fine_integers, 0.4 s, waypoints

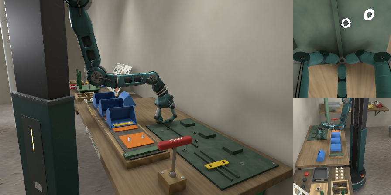R 312 -329 864, 0 0 -100, -33 94 0, 18, tips 0 -17 136, 15 8 136, -15 9 136. Base. Camera -544 -682 1242, 85 45 -26, 48 -88 4
31206,-32874,86392,5325,-30929,-10,1751,0,-1717,13623,1468,848,13618,-1477,853,13620,0,0,0

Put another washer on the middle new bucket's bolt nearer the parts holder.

31209,-32885,86233,5298,-30944,17,860,0,-1189,13624,1072,650,13619,-1079,654,13620,1,0,-2
